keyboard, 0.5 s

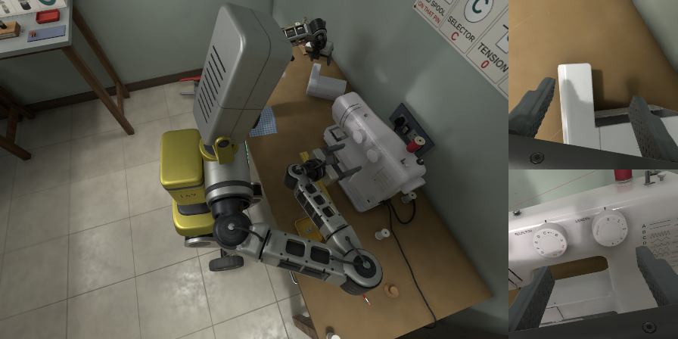R 313 681 390, 90 17 41, 42 0 -91, 81. L 321 791 982, 32 90 28, 84 -14 -52, 73. Base. Camera 923, 1 89 45, 100 -1 0

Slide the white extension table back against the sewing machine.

L> a7 f6 w25 k1 q13 j8
